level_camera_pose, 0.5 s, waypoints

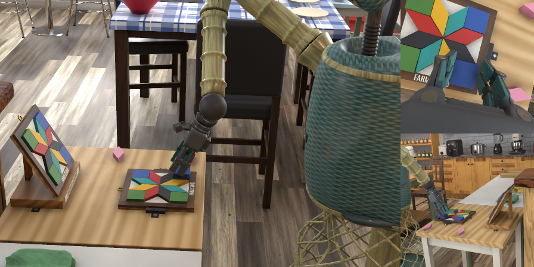R -37 955 1799, -44 90 1, 3 0 100, 53. Camera 1021, 1 42 91, 100 -3 0
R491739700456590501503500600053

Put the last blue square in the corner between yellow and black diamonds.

R490742699456590501503500600043
